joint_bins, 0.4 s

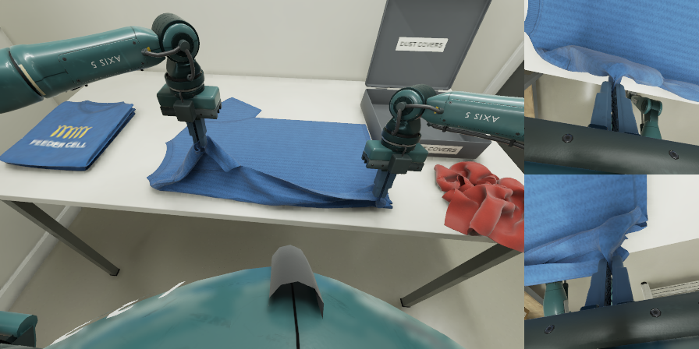R joints 91 40 -108 84 -78 85 -139, 467 -236 880, -27 -1 -96, 0 -100 1, 4. L joints 91 39 -89 90 -89 93 -129, 501 191 973, -3 0 -100, 0 -100 0, 4. Torso joints 394. Base. Head 6 49. Camera 107 8 1320, 66 7 -75, 10 -99 0

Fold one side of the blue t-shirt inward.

120 110 129 92 138 141 110 13 119 102 124 71 124 123 97 0 128 128 128 128 128 128
